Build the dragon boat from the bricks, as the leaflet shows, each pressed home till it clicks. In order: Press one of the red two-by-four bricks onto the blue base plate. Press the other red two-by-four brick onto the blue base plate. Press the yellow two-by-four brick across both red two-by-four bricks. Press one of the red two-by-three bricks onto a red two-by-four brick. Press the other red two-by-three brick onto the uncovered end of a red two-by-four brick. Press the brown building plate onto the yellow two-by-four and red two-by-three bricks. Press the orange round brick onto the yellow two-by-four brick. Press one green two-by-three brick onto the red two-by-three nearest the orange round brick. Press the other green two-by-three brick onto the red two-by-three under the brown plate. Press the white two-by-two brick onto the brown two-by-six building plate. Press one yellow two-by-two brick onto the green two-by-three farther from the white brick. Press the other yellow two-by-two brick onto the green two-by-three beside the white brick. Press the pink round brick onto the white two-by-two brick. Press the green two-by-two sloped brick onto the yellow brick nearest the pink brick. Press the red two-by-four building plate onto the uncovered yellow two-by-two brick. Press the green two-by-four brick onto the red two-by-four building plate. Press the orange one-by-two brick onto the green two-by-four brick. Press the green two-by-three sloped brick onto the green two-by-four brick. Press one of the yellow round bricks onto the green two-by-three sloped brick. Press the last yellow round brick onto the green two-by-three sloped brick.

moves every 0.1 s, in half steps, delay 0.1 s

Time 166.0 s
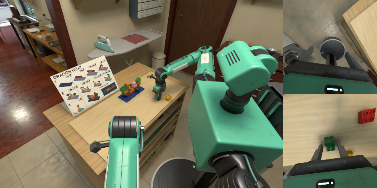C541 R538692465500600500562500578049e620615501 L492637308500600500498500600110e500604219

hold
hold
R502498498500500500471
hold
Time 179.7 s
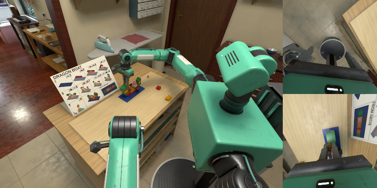C541 R476661467499600499422500563014e561622503 L492637308500600500498500600110e500604219

hold
hold
R502502500
R502500500500500498515
R502500500500500498513
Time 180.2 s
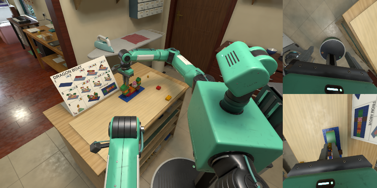C541 R476661467499600499422500563015e561622503 L492637308500600500498500600110e500604219

hold
hold
R503492496
R500474498502500500500
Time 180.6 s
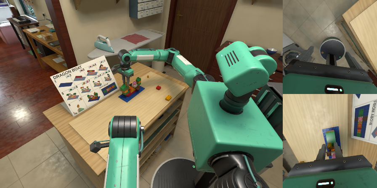C541 R476661467500600499422501563027e561622503 L492637308500600500498500600110e500604219

R504454503502500500506
R516452522
R530464545500498500500
R542494565500494500500
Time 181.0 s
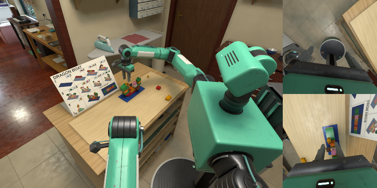C541 R478653470500600500422500562033e562620504 L492637308500600500498500600110e500604219

R550522579500494500500
R553534584500494500500
R553534584500494500500
R553534582502496500500
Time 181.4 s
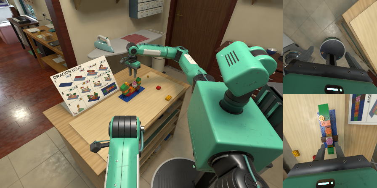C541 R489658488500600500419500559033e577620506 L492637308500600500498500600110e500604219

R553534582502496500500
R551534581500494500500
R553534584500494500500
R553534584502494500500
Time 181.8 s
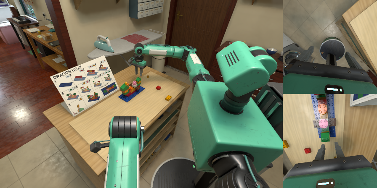C541 R501666507500600499417500555033e592618507 L492637308500600500498500600110e500604219

R553534584502494500500
R553534584500496500500e537498497
R553534582500496500500e529500498
R552536580502494500500e523498496
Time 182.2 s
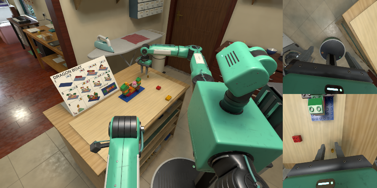C541 R512675526500600499415501552033e602617506 L492638308500600500498500600110e500604219

R548538575502494500500
R533542551
R515542525502498500500
R507528507
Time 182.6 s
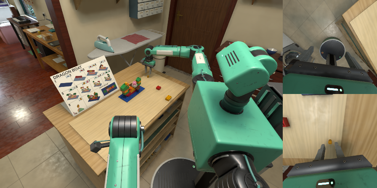C541 R521684540500600500413500549033e606616505 L492637308500600500498500600110e500604219

R502508498
hold
hold
hold
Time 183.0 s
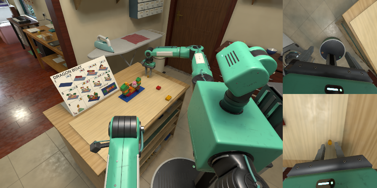C541 R521687541500600500413500548033e606616505 L492637308500600500498500600110e500604219

R501506496
R501514496
R503520496
R502524498
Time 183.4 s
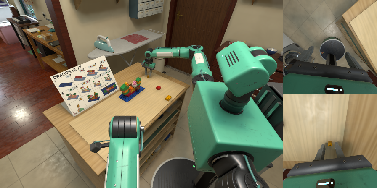C541 R521689540500600500413500548033e605616505 L492637308500600500498500600110e500604219

R500516498
R500506498
hold
R502498498
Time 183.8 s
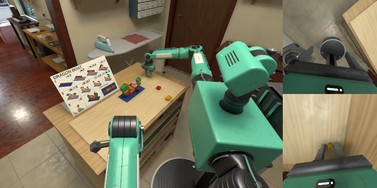C541 R521693540500600500413500548033e605616505 L492637308500600500498500600110e500604219

R502498498500500502467
hold
R502498498500500500500
hold
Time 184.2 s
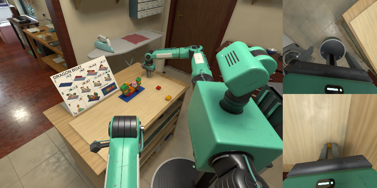C541 R521693540500600500413500548014e605616505 L492637308500600500498500600110e500604219

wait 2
R499474496500494500500
R496450489500484500500
R482432470500472500500
R466424446500462500500
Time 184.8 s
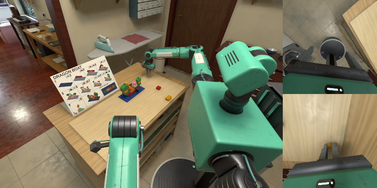C541 R520688540500600500410500543014e606616505 L492637308500600500498500600110e500604219

R453434428500458500500
R447448418500456500500
R445458416500456500500
R445460416500456500500
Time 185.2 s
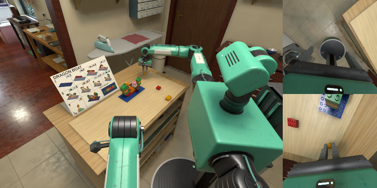C541 R511674525500600500401500513014e602617506 L492637308500600500498500600110e500604219

R445460416500458500500
R444460413498458500500
R442460411498456500500
R444462413500456500500e427506500
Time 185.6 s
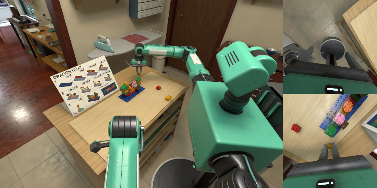C541 R498666507500600500402500480014e591619507 L492637308500600500498500600110e500604219

R444462413500456500500e424500495 Le500498502
R444460413500458500500
R443460415500458500500
R445464416500458500500
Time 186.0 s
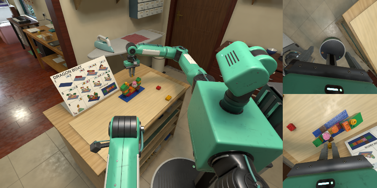C541 R485657488500600500414500449014e574620506 L492638308500600500498500600110e500604219

R450482423500460502500
R460504435500464502500
R479524463500478500500
R494532487500492500500
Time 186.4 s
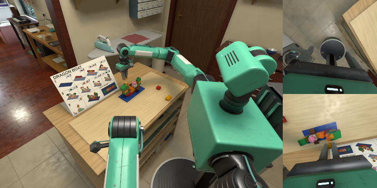C541 R473654471500600500434500425014e558620503 L492637308500600500498500600110e500603219

R505526495
R509516496
R507510497
R503508496
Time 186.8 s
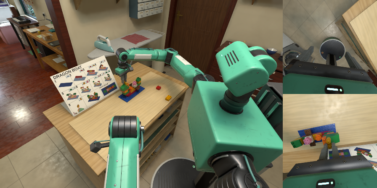C541 R473660469500600500437500423014e558622502 L492637308500600500498500600110e500603219

hold
hold
hold
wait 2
R504506499498500498500
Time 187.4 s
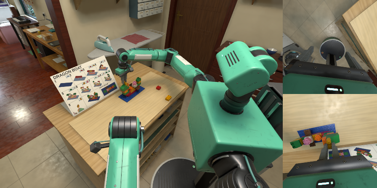C541 R473660469499600501437500423014e558622502 L492637308500600500498500600110e500604219

R506506499
hold
R508506500
hold
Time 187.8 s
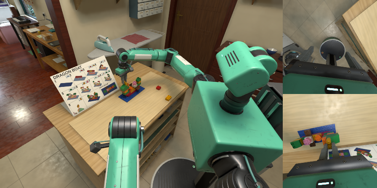C541 R473660469500600500437500422014e558622503 L492637308500600500498500600110e500604219

hold
R504510499
R504512501
hold
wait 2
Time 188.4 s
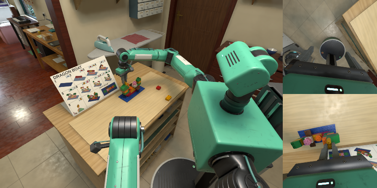C541 R473660469500600500437500422014e559622503 L492637308500600500498500600110e500604219

R504502501
R504494499e494492499
R502490498
R503492496500500500500
hold
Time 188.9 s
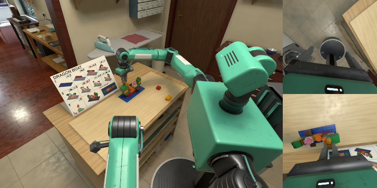C541 R473659469501600500437500422014e558621503 L492637308500600500498500600110e500604219

R500500498
R500504498
R502504498
hold
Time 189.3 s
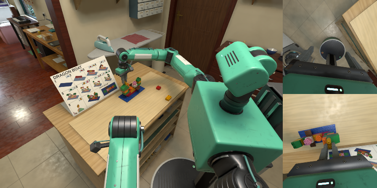C541 R473660469501600500437500422014e558621503 L492637308500600500498500600110e500604219

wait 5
R502500498
hold
hold
R504506501
R504510501
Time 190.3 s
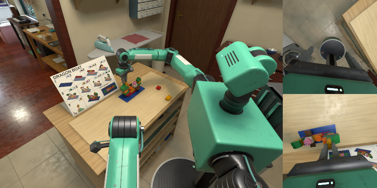C541 R473660469501600500437500422014e558621503 L492637308500600500498500600110e500604219

hold
hold
hold
R502502500500500500514
hold
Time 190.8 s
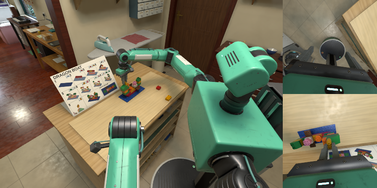C541 R473661469500600500437500422014e559622503 L492637308500600500498500600110e500604219

R502500498
hold
R502492498
R502474498
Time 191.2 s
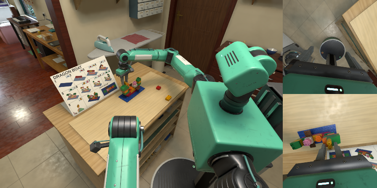C541 R474661469501600500437500422028e559622503 L492637308500600500498500600110e500604219

R500452498502500500540
R500426498502500500540
R502406498500500500539
R506406499
